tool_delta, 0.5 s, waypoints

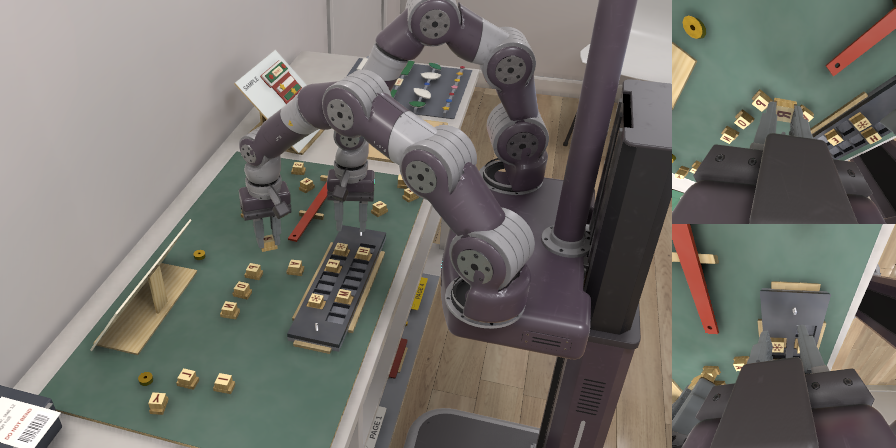R 10 915 1223, -1 100 -3, 100 1 -7, 39. L -162 905 1163, -2 100 2, 96 2 27, 23. Base. Camera 991, -1 60 80, 100 2 0

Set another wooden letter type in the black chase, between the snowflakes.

R631429496498502442500 L420593500497499558498 B500500500
